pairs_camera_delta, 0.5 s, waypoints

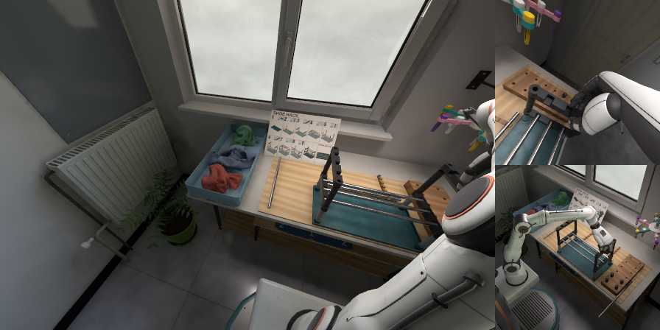R 734 78 539, 0 71 71, 95 21 -22, 20, tips 21 45 176, 33 85 178, 9 86 178, -14 61 79, -31 59 72. Base. Camera 731, 0 -73 -68

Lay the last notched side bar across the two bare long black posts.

position x=-2 y=+1 z=+2 rotation rx=+0.0 ry=+0.1 rz=+0.0 grip=-15 thumb thumb_x=+1 thumb_y=+10 thumb_z=-2 index index_x=-1 index_y=-6 index_z=-2 middle middle_x=+0 middle_y=-3 middle_z=-1 ring ring_x=+0 ring_y=+0 ring_z=+0 little little_x=+1 little_y=+0 little_z=+0 | base forward=+0 left=+0 turn_left=+0.0
